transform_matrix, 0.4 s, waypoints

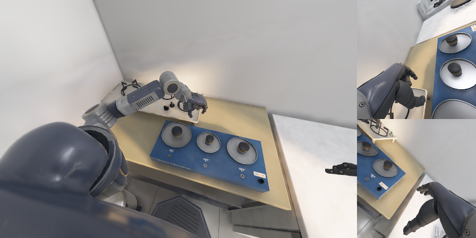R 368 -349 225, 0 0 -100, 94 34 0, 96, tips 15 -12 123, 21 106 124, 4 106 125, -13 107 122, -28 104 102. L 506 144 163, 6 -6 -100, -73 68 -8, 33, tips 15 -13 124, 15 -78 125, 6 -44 74, -10 -40 66, -21 -39 59. Base. Head 28 50. Camera 101 36 610, 57 30 -77, 47 -88 0
right matrix: -0.343 0.939 0.000 0.368 0.939 0.343 -0.004 -0.349 -0.004 -0.002 -1.000 0.225; gripper: 0.096; thumb: 0.015 -0.012 0.123; index: 0.021 0.106 0.124; middle: 0.004 0.106 0.125; ring: -0.013 0.107 0.122; little: -0.028 0.104 0.102
left matrix: -0.680 -0.730 0.060 0.506 -0.733 0.678 -0.056 0.144 0.001 -0.082 -0.997 0.163; gripper: 0.033; thumb: 0.015 -0.013 0.124; index: 0.015 -0.078 0.125; middle: 0.006 -0.044 0.074; ring: -0.010 -0.040 0.066; little: -0.021 -0.039 0.059
base: 0.000 0.000 0.000
head: 0.490 0.873

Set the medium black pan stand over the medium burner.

right matrix: -0.343 0.939 0.000 0.368 0.939 0.343 -0.005 -0.350 -0.004 -0.002 -1.000 0.225
left matrix: -0.632 -0.770 0.091 0.561 -0.775 0.627 -0.075 0.224 0.001 -0.118 -0.993 0.159; gripper: 0.023; thumb: 0.015 -0.019 0.124; index: 0.015 -0.074 0.125; middle: 0.006 -0.043 0.074; ring: -0.010 -0.040 0.065; little: -0.020 -0.039 0.059
head: 0.487 0.873
